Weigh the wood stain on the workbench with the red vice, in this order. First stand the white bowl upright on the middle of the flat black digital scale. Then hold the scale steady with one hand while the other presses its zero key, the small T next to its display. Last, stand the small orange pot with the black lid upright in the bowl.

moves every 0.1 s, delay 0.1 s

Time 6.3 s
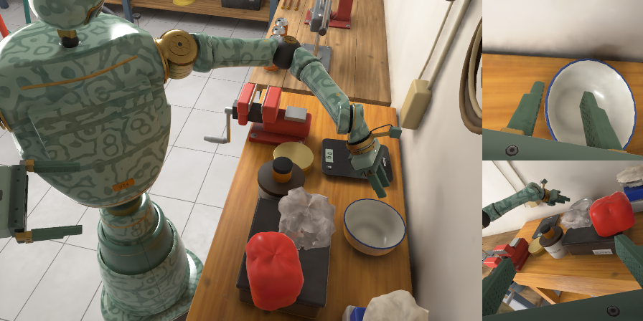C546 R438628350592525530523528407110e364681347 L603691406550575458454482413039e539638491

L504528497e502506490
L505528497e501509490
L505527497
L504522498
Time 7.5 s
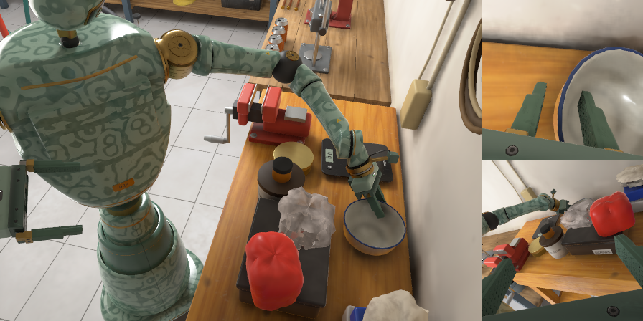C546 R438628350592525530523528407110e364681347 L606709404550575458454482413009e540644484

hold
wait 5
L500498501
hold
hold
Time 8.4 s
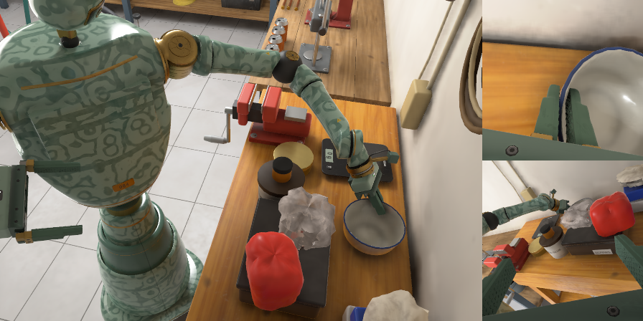C546 R438628350592525530523528407110e364681347 L606709404550576458454483413009e540644484

L499498500
L499496498
L498495495499501500500
L498493488499504500500
L497493480499506500500
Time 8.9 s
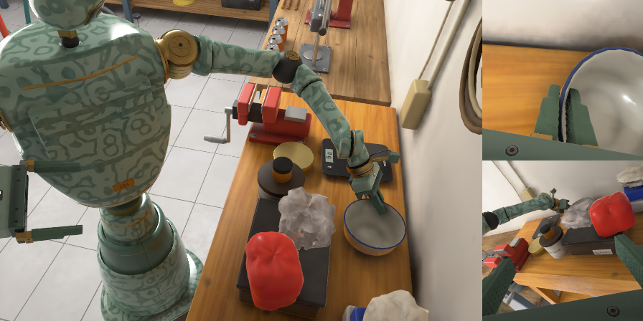C546 R438628350592525530523528407110e364681347 L606708402550576458453482413009e540644483

L496493472499508500500
L496495468499509500500
L495498466499510501500
L495500467499509501500
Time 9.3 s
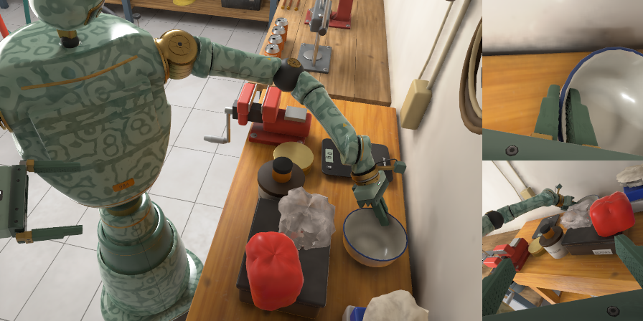C546 R438628350592525530523528407110e364681347 L605706389544576451442482421009e541647473

L496502473499508500500
L497503479499506500500
L498503488499504500500
L498502494
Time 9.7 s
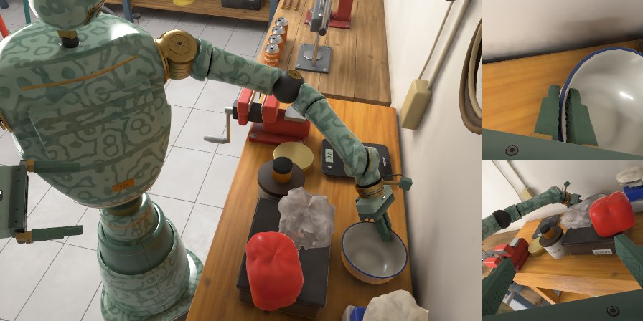C546 R438628350592525530523528407110e364681347 L604708379539575447435482426009e540650465

hold
L499500500500500500527
hold
hold
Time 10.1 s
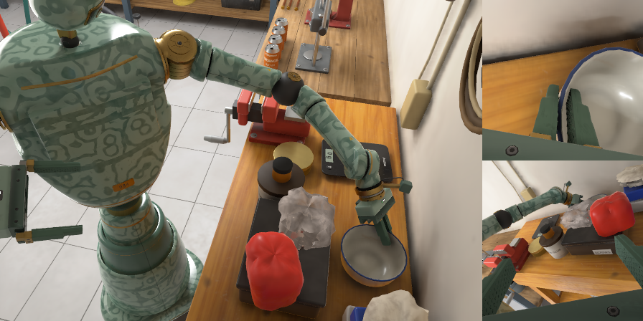C546 R438628350592525530523528407110e364681347 L604709379539575447435482426027e540650464

hold
hold
hold
R499498500e492495498 L499497500
R499491500e478484495 L499490500e498496500
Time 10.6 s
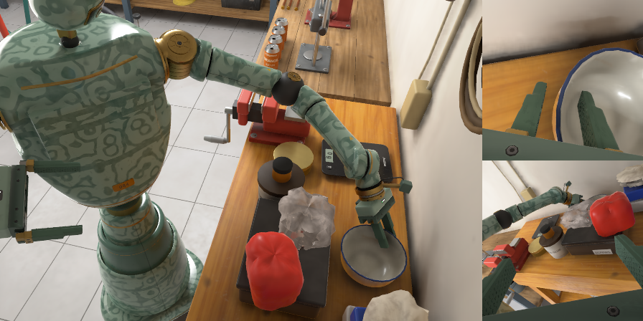C546 R438628350592525530523528407110e364681347 L604709379539575447435482426036e540650465

R499483501e468471494 L499481501e496492500
R498476501e466462493 L499475501499500500500e495487499
R498472501e470458493 L500471501e495484499
R499474500e476461495 L500474501e496483498
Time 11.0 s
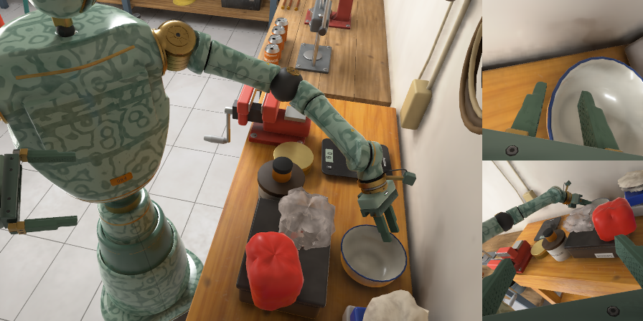C546 R438620350592525530523528407110e353671344 L603700379539575447435482426036e539646465

R500477500e481465498 L500477500e496483497
R500479500e483467499 L500479500e496483497
R500478500e483466499 L500478500e496483497
R499480499e481466500 L500480500e495484496
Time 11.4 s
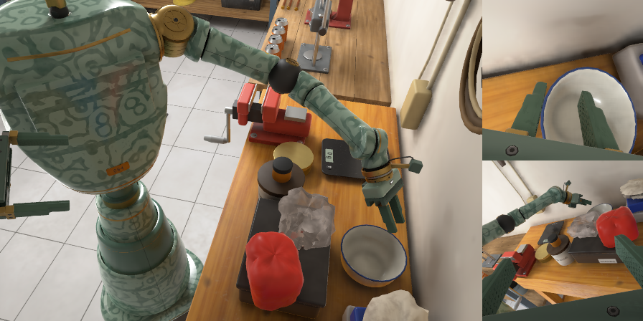C546 R438609350592525531524528407110e343651342 L603689379539575447435482426036e536637464

R499486499e480469502 L500486500e495487495
Re484480502 Le496495496
hold
hold
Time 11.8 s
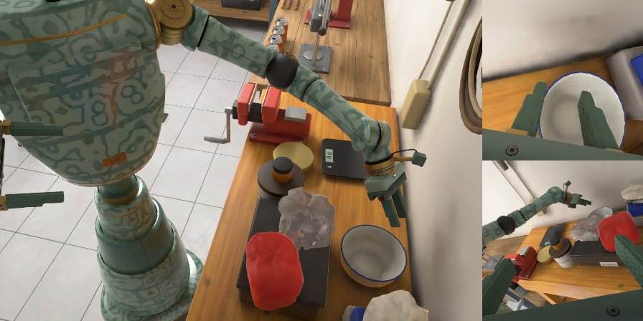C546 R438606350592525531523528407110e336643343 L603686379539575447435482426036e535634462

hold
R500499501
L498498501501501500503
L496495504502501501500
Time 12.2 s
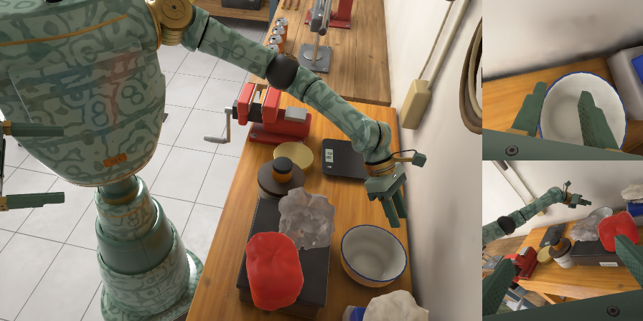C546 R438606350592525531524528407110e337643343 L603686379539575447435482427039e535634462

L492491509504502502505
L485486517507504503500
L477481524510507503508
L470477529512508504500
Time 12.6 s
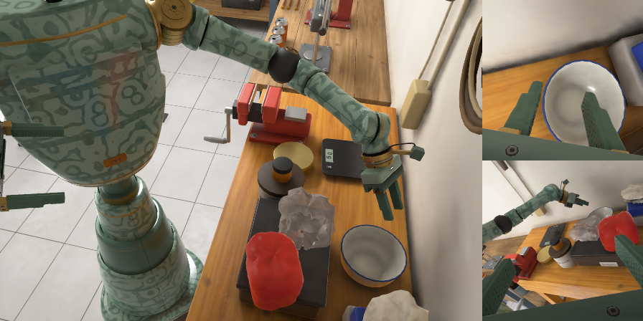C546 R438606350592525531524528407110e337643343 L598681385534581452431486429052e537631470

L465476532513508505507
L461477532513508505500
L459479531513508505508
L456482530512508505500
